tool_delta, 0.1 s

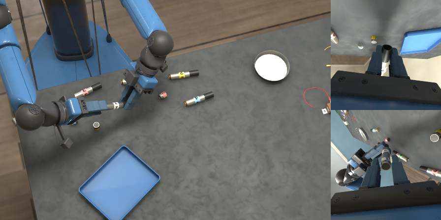R -135 1404 674, 76 52 38, -56 83 -1, 27. L -58 1450 715, -44 76 -48, 55 -20 -81, 19. Base. Camera 1553, 4 90 43, 100 -4 0

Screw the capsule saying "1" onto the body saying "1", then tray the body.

R500501500500500498486 L500500500500500500481 B500500500
